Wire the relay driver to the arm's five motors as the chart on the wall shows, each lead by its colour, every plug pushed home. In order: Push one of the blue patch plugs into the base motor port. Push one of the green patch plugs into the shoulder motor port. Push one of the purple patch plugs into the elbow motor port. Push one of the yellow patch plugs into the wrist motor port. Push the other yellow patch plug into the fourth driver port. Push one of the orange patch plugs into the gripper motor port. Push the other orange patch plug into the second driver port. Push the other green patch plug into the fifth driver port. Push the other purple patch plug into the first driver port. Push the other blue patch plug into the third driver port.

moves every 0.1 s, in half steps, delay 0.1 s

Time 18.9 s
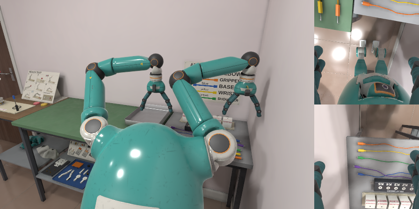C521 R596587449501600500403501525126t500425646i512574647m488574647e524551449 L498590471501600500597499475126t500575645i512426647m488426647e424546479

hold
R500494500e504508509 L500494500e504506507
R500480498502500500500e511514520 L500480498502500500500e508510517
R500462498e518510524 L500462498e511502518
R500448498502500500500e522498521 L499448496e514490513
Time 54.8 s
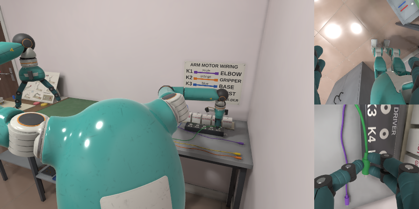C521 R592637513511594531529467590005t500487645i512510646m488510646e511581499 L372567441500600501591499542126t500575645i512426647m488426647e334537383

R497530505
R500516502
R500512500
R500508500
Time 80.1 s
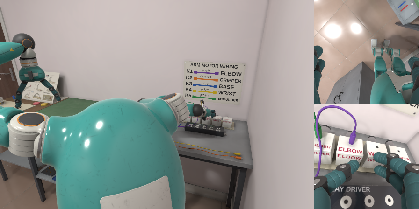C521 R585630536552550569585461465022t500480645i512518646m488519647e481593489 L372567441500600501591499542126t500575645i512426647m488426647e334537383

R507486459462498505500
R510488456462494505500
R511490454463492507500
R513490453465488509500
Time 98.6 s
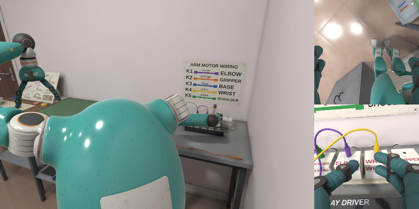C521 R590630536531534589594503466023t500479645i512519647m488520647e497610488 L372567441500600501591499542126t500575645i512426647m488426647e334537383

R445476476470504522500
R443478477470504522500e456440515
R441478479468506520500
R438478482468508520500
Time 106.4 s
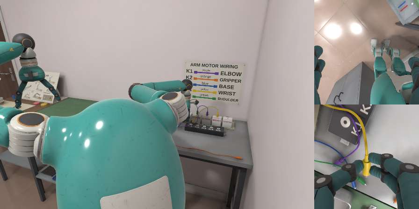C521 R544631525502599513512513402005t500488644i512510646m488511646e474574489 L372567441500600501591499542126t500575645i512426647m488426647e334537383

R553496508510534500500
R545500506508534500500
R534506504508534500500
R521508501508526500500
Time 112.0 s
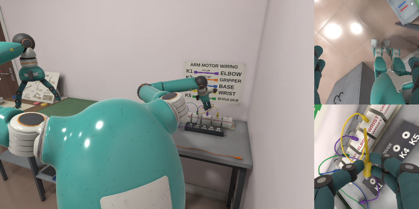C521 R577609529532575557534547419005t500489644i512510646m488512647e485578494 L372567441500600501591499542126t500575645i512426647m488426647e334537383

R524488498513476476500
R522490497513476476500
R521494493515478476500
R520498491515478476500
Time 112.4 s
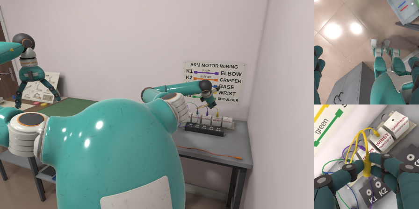C521 R582606529533563570556546431005t500489644i512510646m488512647e490585495 L372567441500600501591499542126t500575645i512426647m488426647e334537383

R516502490514478474500
R514504488514478474500
R511508485514480474500
R509510485516482473500
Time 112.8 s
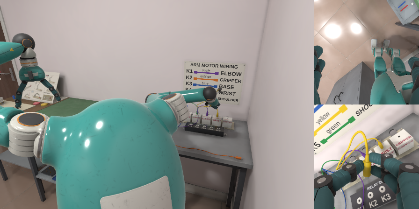C521 R585606527532551580573541445005t500489644i512510646m488512647e495592495 L372567441500600501591499542126t500575645i512426647m488426647e334537383

R504516484516484471500
R500522482515486470500
R497528480515488468500
R498534482515490468500e491554471
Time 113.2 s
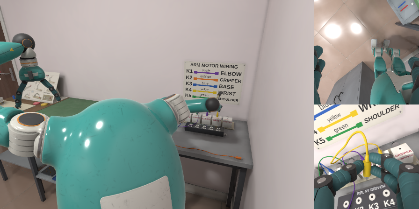C521 R586609523531532590587528460005t500489644i512510646m488512647e497606490 L372567441500600501591499542126t500575645i512426647m488426647e334537383

R498544484517494467500e486554466
R496552484517496467500e478558460
R495564487512498466500e476562452
R496574493512500466500e474572436
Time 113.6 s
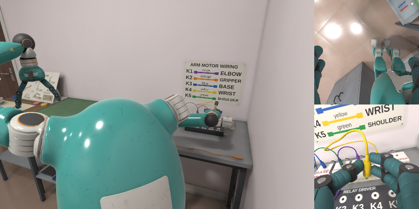C521 R586619520532514594594509466005t500489644i512510646m488512647e493618482 L372567441500600501591499542126t500575645i512426647m488426647e334537383

R500584500510502467500e479586413
R504582507509502471500e490576416
R511556526506500484500e504538458
R514526542503500495500
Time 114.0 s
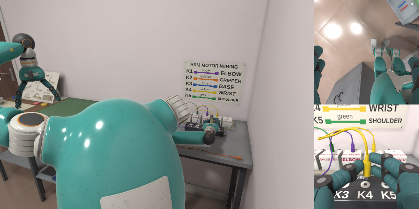C521 R586636520534500594594491466005t500489644i512510646m488512647e491632467 L372567441500600501591499542126t500575645i512426647m488426647e334537383

R510506533
R503500512
R500498502
hold
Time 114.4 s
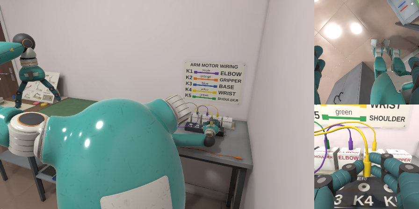C521 R588637526534499594593491466005t500489644i512510646m488512647e493632468 L372567441500600501591499542126t500575645i512426647m488426647e334537383

hold
R496506499499500502500
R493510498497500505500
R495512497
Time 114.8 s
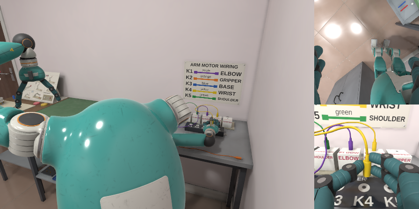C521 R587638526534500594594492466005t500489644i512510646m488512647e492632468 L372567441500600501591499542126t500575645i512426647m488426647e334537383

R498512499
R500510500
R500508500
R500508500
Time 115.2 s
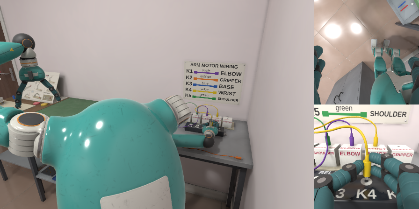C521 R587640525534501594594492466005t500489644i512510646m488512647e492632467 L372567441500600501591499542126t500575645i512426647m488426647e334537383

R500510500
R500512500
R500516500
R501520498
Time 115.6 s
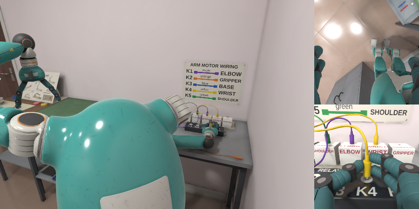C521 R587642526534500594594492466005t500489644i512510646m488512647e492633467 L372567441500600501591499542126t500575645i512426647m488426647e334537383

R501522498
R500524498e500516482
R500526498e501518477
R500526500e500514484
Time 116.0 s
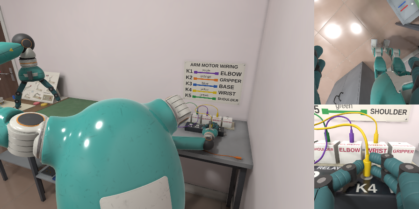C521 R587644525534500594594492466005t500489644i512510646m488512647e493635464 L372567441501600501591499542126t500575645i512426647m488426647e334537383

hold
hold
hold
R501510498t500520490i500483492m500481491
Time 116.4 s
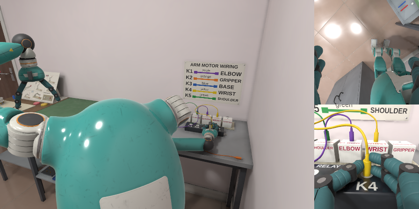C521 R587644526534499594594492466005t500489644i512511646m488512647e493636463 L372567441501600501591499542126t500575645i512426647m488426647e334537383

R501502498t500511495i500491496m500490495
R500500498t500498500i500503499m500501499
R498502492t500492501i500508500m500507499
R490502469t500491501i500509500m500508499
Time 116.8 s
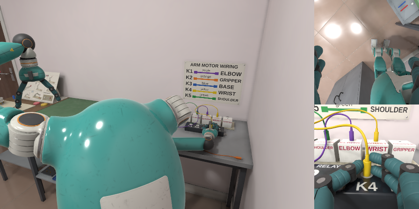C521 R587644525534501594594492466011t500486644i512513646m488514646e492636463 L372567441500600501591499542126t500575645i512426647m488426647e334537383

R482498451498502499500t500492501m500507500
R483494457488508493500t500497501i500503501m500505501
R490490476478514487500e463484499
R493488487473516484500t500501500m500499500e461474508
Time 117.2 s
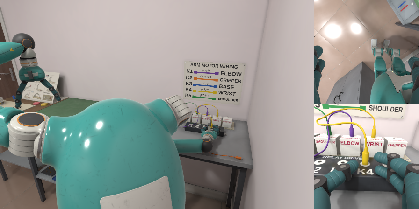C521 R584643517540507592591485462024t500479646i512520647m488521647e486635460 L372567441500600501591499542126t500575645i512426647m488426647e334537383

R495488489471516484500i500499500
R497488488470518485500
R497490488470518485500m500499500
R497488488470518487500
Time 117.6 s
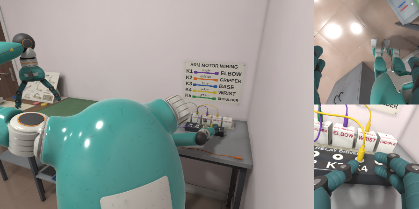C521 R583641514552520583583465456023t500480645i512519647m488519646e478629461 L372567441500600501591499542126t500575645i512426647m488426647e334537383

R500488490470518489500
R502490489469518489500e468452528
R502492489469518491500
R502490489467518492500
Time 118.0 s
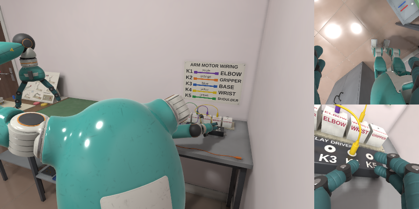C521 R584639512565533569573449455022t500480645i512519647m488519646e471620466 L372567441500600501591499542126t500575645i512426647m488426647e334537383

R503490489468518494500
R505490486466516496500
R505492486465514498500
R506490484465512498500
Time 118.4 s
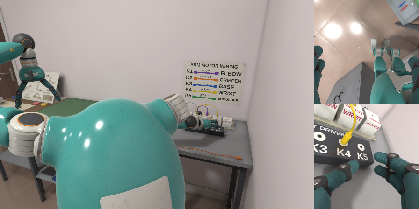C521 R585637508573545551566435462022t500480645i512519647m488519646e467608473 L372567441500600501591499542126t500575645i512426647m488426647e334537383

R506490484466512502500
R510490481465508507500
R513490476463504509500e522422548
R516492471466498512500e532432546
